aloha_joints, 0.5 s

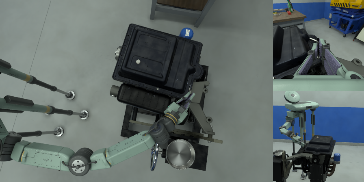R joints -40 89 -75 43 -65 36 -38, 515 830 1016, -22 92 -32, 97 23 -1, 4. Torso joints 617. Camera 476 552 1885, -14 9 -99, 56 83 0
[-0.695, 1.560, -1.302, 0.745, -1.131, 0.625, -0.669, 0.03, 0.617]

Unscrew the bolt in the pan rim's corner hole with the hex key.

[-0.627, 1.688, -1.580, 0.950, -1.337, 0.387, -0.140, 0.00, 0.617]
